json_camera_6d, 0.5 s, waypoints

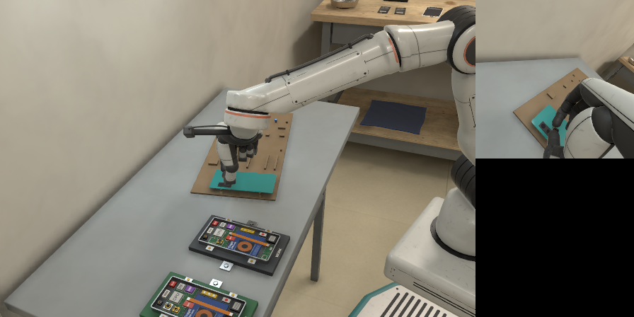R -27 43 1072, -4 82 57, -12 -57 81, 0, tips 24 51 155, 26 81 157, 9 62 97, -14 58 86, -30 57 78. Base. Camera 706, -5 -82 -57
{"arm": {"position": [-0.027, 0.043, 1.072], "rotation": [-0.992, 0.035, -0.120, -0.118, -0.574, 0.810], "gripper": 0.000, "thumb": [0.024, 0.051, 0.155], "index": [0.026, 0.081, 0.157], "middle": [0.009, 0.062, 0.097], "ring": [-0.014, 0.058, 0.086], "little": [-0.030, 0.057, 0.078]}, "base": [0.000, 0.000, 0.000]}

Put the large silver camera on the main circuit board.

{"arm": {"position": [-0.048, 0.124, 0.977], "rotation": [-0.968, -0.166, 0.186, 0.248, -0.564, 0.788], "gripper": 0.000, "thumb": [0.024, 0.054, 0.154], "index": [0.026, 0.078, 0.156], "middle": [0.009, 0.062, 0.097], "ring": [-0.014, 0.059, 0.086], "little": [-0.030, 0.057, 0.079]}, "base": [0.000, 0.000, 0.000]}
